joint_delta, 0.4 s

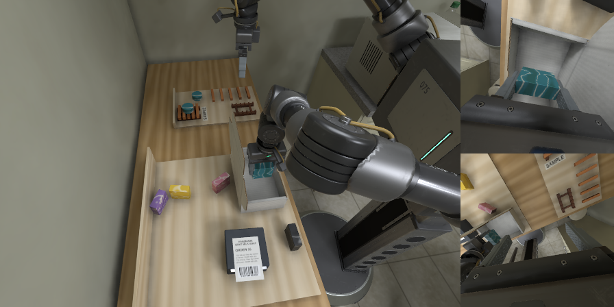R joints 133 21 -130 82 -74 42 143, 578 -268 1261, 0 0 -100, 0 -100 0, 110. L joints 105 -3 -114 93 -65 13 109, 489 -3 1035, 1 0 -100, 97 23 1, 68. Torso joints 838. Base. Camera 569 439 1680, 4 -61 -79, -100 -8 1

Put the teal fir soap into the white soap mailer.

R501502500502500499501500 L430487466461524447481490 B500500500
